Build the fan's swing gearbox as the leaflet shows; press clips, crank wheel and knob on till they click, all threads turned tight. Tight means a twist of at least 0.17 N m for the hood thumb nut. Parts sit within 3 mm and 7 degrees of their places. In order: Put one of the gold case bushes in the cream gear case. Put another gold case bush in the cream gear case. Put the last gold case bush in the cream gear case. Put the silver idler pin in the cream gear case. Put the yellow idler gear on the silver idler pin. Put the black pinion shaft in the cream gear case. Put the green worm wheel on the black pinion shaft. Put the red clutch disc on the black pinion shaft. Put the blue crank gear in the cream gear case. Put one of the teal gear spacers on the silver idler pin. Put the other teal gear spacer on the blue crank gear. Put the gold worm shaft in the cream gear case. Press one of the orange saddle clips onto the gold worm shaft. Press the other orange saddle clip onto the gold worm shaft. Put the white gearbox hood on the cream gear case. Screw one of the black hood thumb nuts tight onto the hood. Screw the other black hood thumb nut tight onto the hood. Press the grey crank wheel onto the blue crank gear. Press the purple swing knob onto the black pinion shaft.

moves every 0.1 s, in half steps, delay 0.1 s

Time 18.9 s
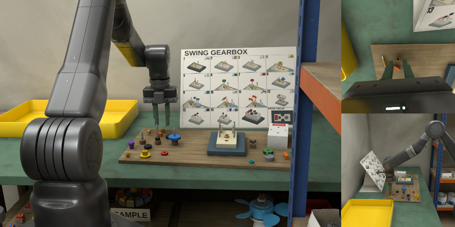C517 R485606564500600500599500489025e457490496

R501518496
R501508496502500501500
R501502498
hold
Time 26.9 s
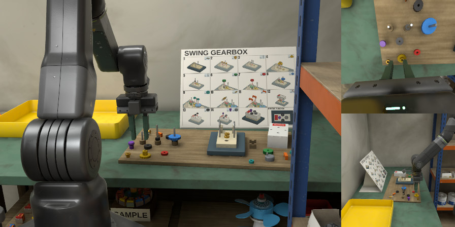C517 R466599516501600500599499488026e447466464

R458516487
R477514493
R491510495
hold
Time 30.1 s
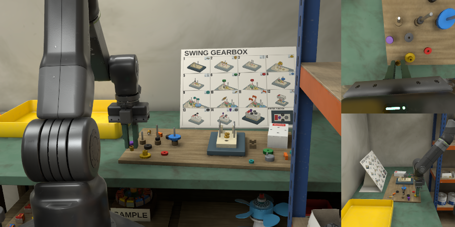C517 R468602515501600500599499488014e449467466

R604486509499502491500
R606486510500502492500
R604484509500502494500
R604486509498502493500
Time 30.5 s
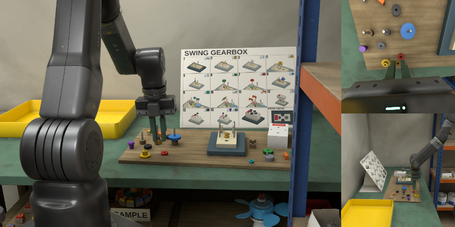C517 R490599518506600499599494487014e459469468

R604486509499504491500
R604486509500504492500
R603484511500502492500
R600484510498502493500
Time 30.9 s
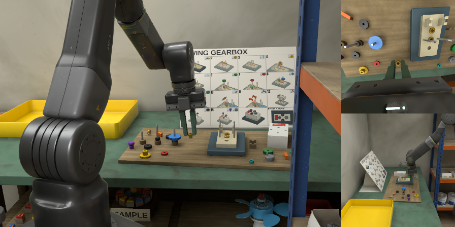C517 R513596520510599498598489485014e468472470

R592488507498502493500
R574496506500502494500
R553506504
R529516502
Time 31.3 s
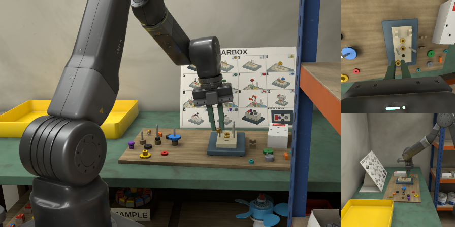C517 R531595522514599497598485484014e476476473

R511520499501500498500
R501514498
hold
R498500499
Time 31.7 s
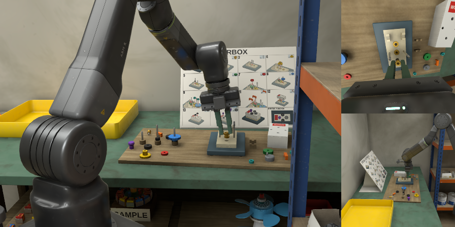C517 R533598522515599497597484484014e478478474

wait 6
R499498498
hold
hold
hold
R501508498
R502514499
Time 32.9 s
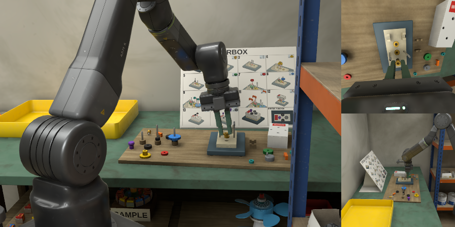C517 R533599522515599497597484484014e478478475

R502514499
R501508498
R496504499
R496504499
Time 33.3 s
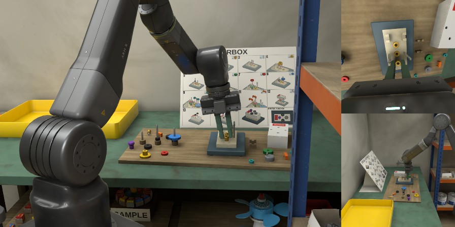C517 R534601522516599497597484484014e478479476

R494506498501500502500
R494506498502500507500
R496508499502500515500
R498506499502500520500
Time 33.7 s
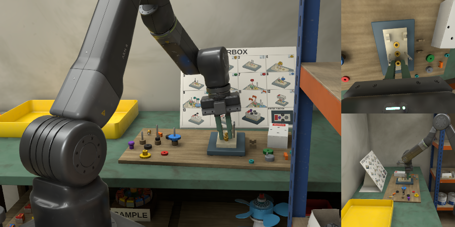C517 R534602522511599498598489483014e480480476

R498506499503500518500
R500506500504500514500
hold
hold
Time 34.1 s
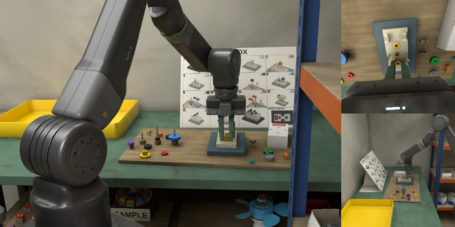C517 R534603522500600500599500483014e484481476

hold
R498500499500500500510
R498500499500500500507
hold
hold
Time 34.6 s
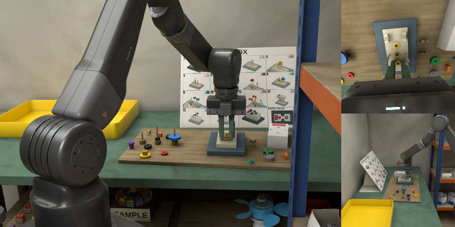C517 R534603522500600500599500483024e483481476

hold
hold
R496486499
R494464500500502500500
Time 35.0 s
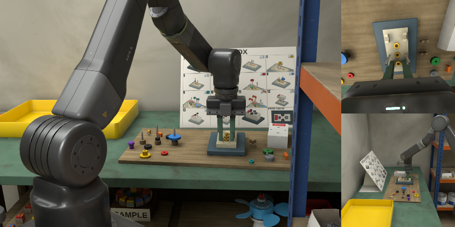C517 R533603522500600500599500483021e483481476

R478452504500508500500
R453458511500516500500
R427472519500526500500
R409484524500532500500
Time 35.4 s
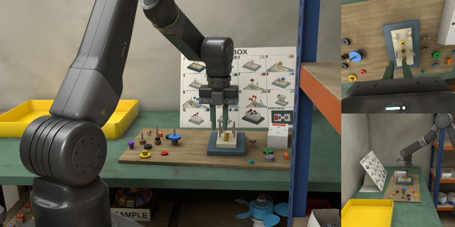C517 R524594525500600500596500472021e476476472

R400490526500536500500
R400490526500536500500
R400492526500536500496
R399492528501536502500
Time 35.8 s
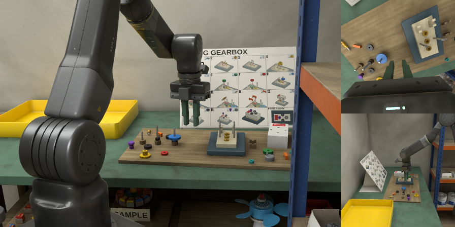C517 R503592531501600500585499447021e464473472

R400492526501536502500
R400490526500536500500
R403492524500536500500
R409492522501534502500
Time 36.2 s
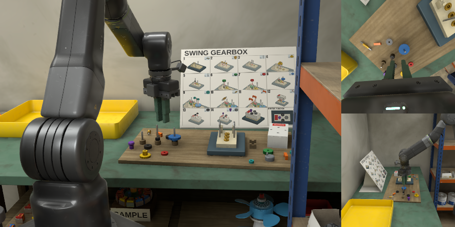C517 R481591537501600500568499427017e454471473

R425504519501528502500
R446522513500520500500
R469532507500510500500
R487528502
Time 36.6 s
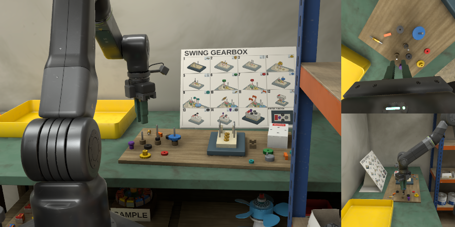C517 R469595540501600500556499417017e448473476

R499520498
hold
R501500498
R501498498500502500500
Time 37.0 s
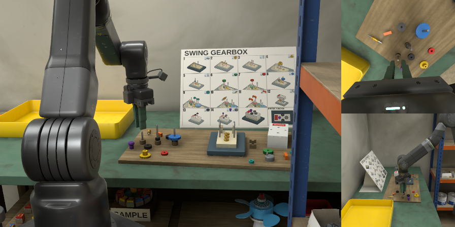C517 R469597540500600500556500417017e448474477

hold
hold
R502514499502500501500
R504528501
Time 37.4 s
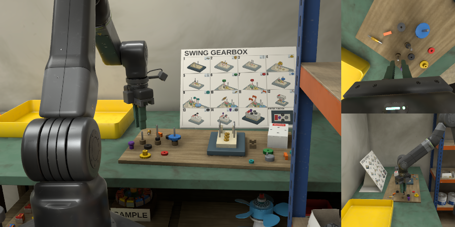C517 R469599540500600500555500417017e449474478

R502530499
R501522498
hold
R501502498
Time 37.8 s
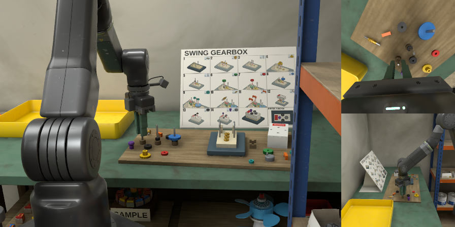C517 R469604541500600500555500417017e449477481

hold
R501498498500500500482
hold
hold
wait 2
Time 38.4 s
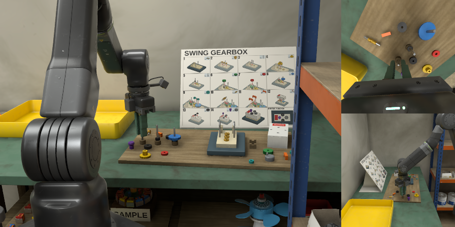C517 R469604541500600500555500417004e449477481

hold
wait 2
R501474498
R503446497
R514422494
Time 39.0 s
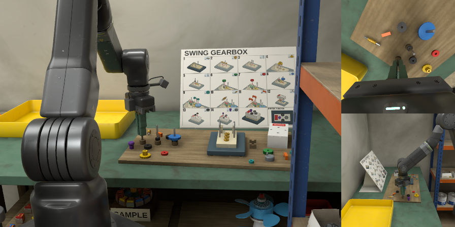C517 R469600541500600500555500417004e449474478

R532414491500504500500
R561428485500508500500
R585450482500510500500
R598468480500510500500
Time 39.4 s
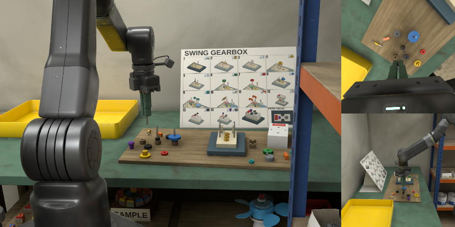C517 R479585539500600500552500414004e454469469

R603476479500512500500
R603480477500512500500
R605480480500512500500
R603480477499512498500
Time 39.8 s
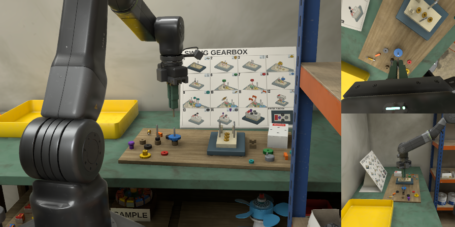C517 R501580535499600500544501410004e463470468

R603482477499512498500
R603484479501512498500
R598490480500512500500
R583516482500510500500
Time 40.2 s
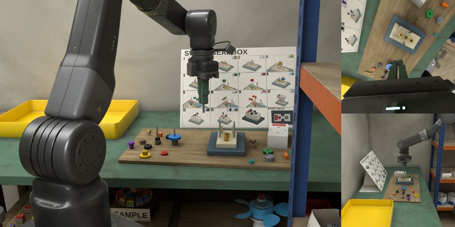C517 R523576530500600500536500407004e473473468

R563544486501508498500
R535560494501504498500
R511560497
R501548498
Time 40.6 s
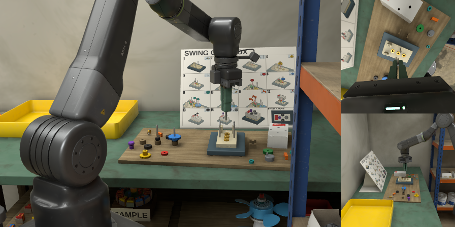C517 R535586528500600500532500405004e480478473

R499532498
R499516498
R499504498
hold
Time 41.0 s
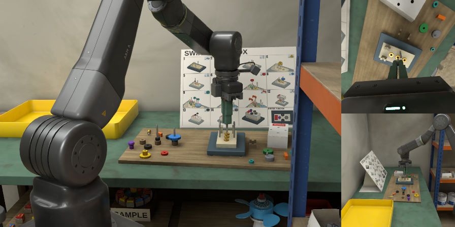C517 R535592528500600500532500405004e481480475

hold
R498508499
R498518501
R498522501
R498518499
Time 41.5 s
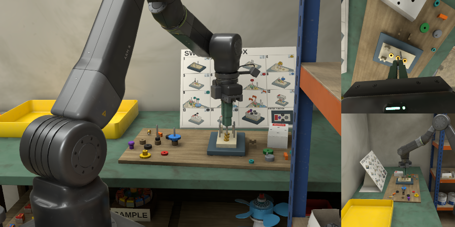C517 R535595528500600500532500405004e482481476

R499516498
R501514498
hold
hold
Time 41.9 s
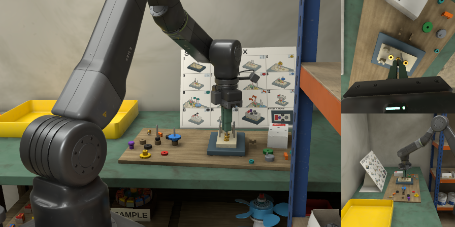C517 R535598528500600500532500405004e483482477

hold
R499500498500500500510
R499500498500500500509
hold
hold
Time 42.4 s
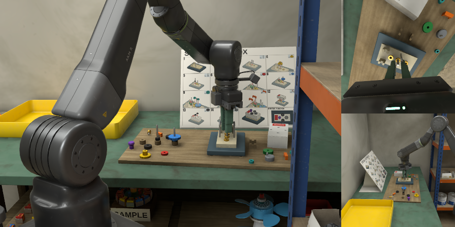C517 R535599528500600500532500405014e483482477

R498484499
R498458499
R494432498
R487416496
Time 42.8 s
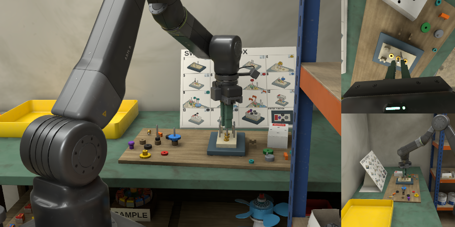C517 R534591528500600500532500405013e481479474

R463432491500502500500
R434466484
R412502479500502500500
R403524476500504500500
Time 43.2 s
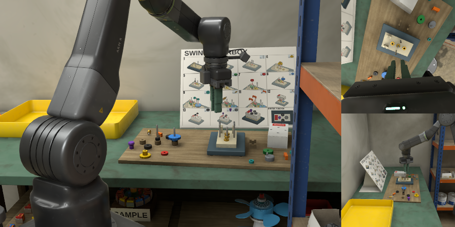C517 R522583526500600500530500405013e472472467

R399536475500504500511
R399540475500504500500
R399540475500504500500
R397540475499504502500
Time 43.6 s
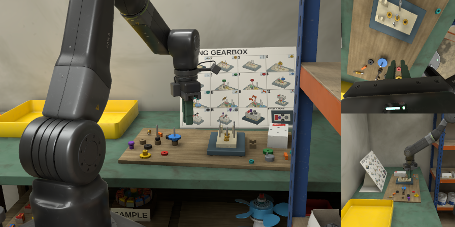C517 R500591521501600500527500404014e462468465

R399538473499504502500
R405536475500504500500
R417530479502504501500
R434524482
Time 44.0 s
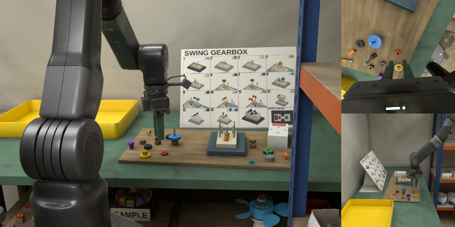C517 R480599516501600500524500403024e454467465

R455520488499502502500
R475516492
R489512496
hold
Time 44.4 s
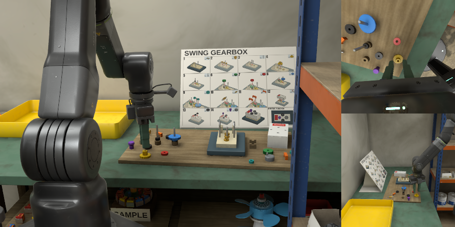C517 R473603514500600500523500403024e451468467

hold
hold
hold
R501514498
R501528498
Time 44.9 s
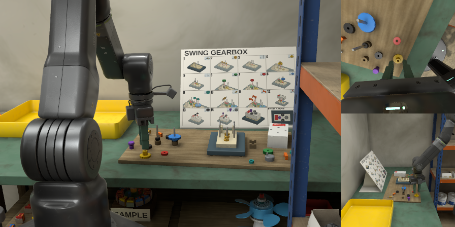C517 R473604514500600500523500403024e451468468

R501528498
R501520498
R500510500
hold
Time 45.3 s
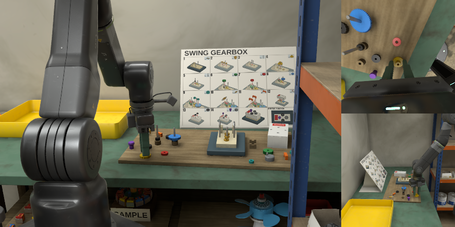C517 R473609514500600500523500403024e452471472

hold
R501498498501500498476
hold
hold
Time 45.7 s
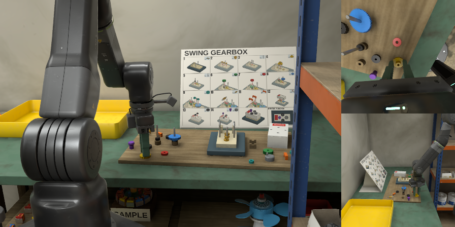C517 R473609515501600500523500403020e451471472

hold
hold
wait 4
R509476499
R522454503
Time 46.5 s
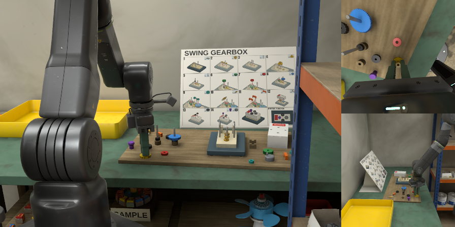C517 R473609514501600500523500403012e452470471

R553450510502498501500
R583458517499496502500
R600464522500496500500
R602464521500496500500
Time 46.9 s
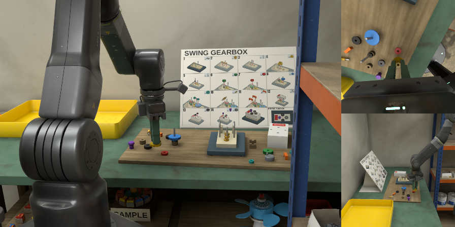C517 R487599518500600500525500403012e459469467

R602464521500496500500
R602464521501496498500
R604464522501496498500
R602462521501496498500
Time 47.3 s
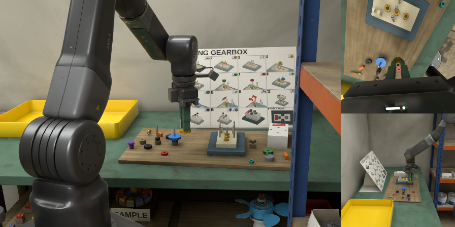C517 R509591522500600500528500404012e468471468

R598466522500496500500
R590470519500496500500
R571492515
R551514511501498498500
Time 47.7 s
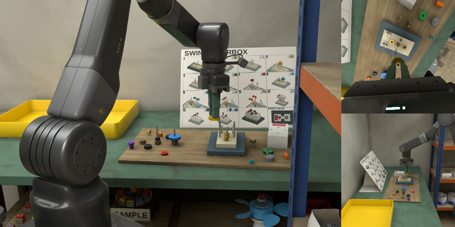C517 R530585527499600500531500405012e478476471

R527526506
R508524500
R499516498
R499506498
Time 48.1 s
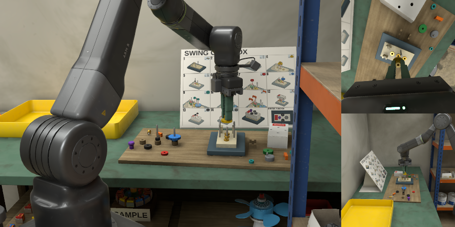C517 R535590528500600500532500405012e481479474

hold
hold
R498508499
R498518499
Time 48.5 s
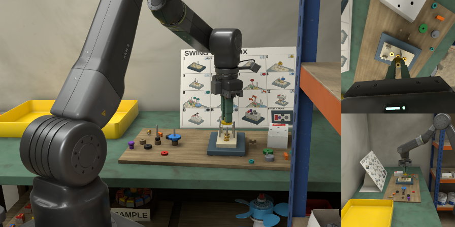C517 R535591528500600500532500405012e481479474

R498520499
R501514498
hold
hold
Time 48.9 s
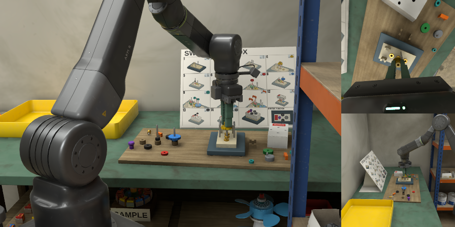C517 R535594528500600500532500405012e482480475

hold
R498514499
R498530499
R498530499
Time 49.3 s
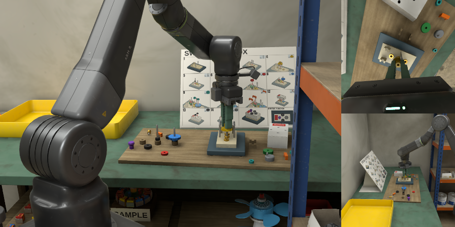C517 R535598528500600500532500405012e483482477

R499520498
R499510498
hold
hold
